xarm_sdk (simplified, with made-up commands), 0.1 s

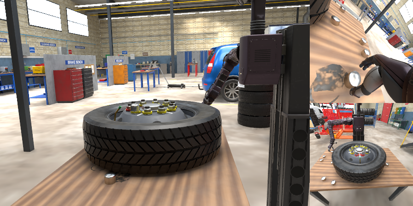R 306 -502 50, 0 0 -100, 84 -55 0, 59, tips 12 4 105, 20 75 106, 5 75 106, -8 34 55, -18 33 50. Base. Camera 328 1260 463, 17 -97 -17, -99 -16 -3
arm.set_servo_cartesian([306.3, -502.2, 50.2, -180.0, 0.3, 56.9])
arm.set_gripper_position(623)
arm.move_thumb(12.3, 3.8, 104.7)
arm.move_index(19.9, 75.4, 105.7)
arm.move_middle(5.2, 75.5, 105.6)
arm.move_ring(-8.2, 34.2, 55.4)
arm.move_little(-18.1, 32.6, 49.8)
base.move(0.0, 0.0, 0.0)

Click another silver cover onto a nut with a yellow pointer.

arm.set_servo_cartesian([307.2, -503.0, 33.5, -180.0, 0.4, 56.9])
arm.set_gripper_position(631)
arm.move_thumb(12.5, 3.1, 104.6)
arm.move_index(19.9, 75.6, 105.7)
arm.move_middle(5.2, 75.6, 105.6)
arm.move_ring(-8.2, 34.2, 55.6)
arm.move_little(-18.0, 32.7, 49.8)
